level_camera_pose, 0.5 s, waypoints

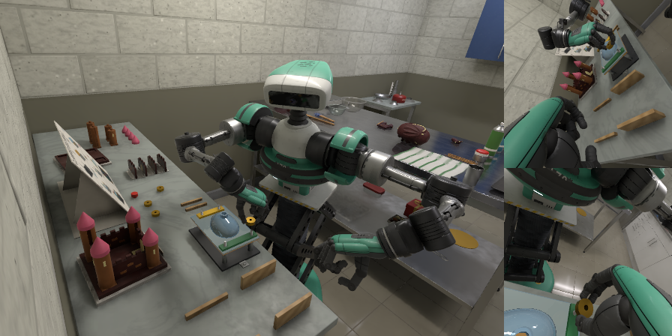R 32 531 719, 0 100 1, 94 0 33, 23, tips 15 28 124, 24 65 125, 6 66 125, -10 43 55, -22 42 51. L 197 471 441, -35 91 -23, 80 16 -57, 16, tips 17 -26 107, 17 -69 108, 6 -44 74, -10 -40 66, -21 -39 60. Base. Camera 658, 3 45 89, 100 -7 0
R508633430500600501594500533023t500500500i500500500m500500500r500500500l500500500 L549618360465591477580516443016t500500500i500500500m500500500r500500500l500500500 B500500500

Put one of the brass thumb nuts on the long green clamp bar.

R510635428499600502594500533007t501511498i499495499m500493498l500500501 Lt500501500l500500499
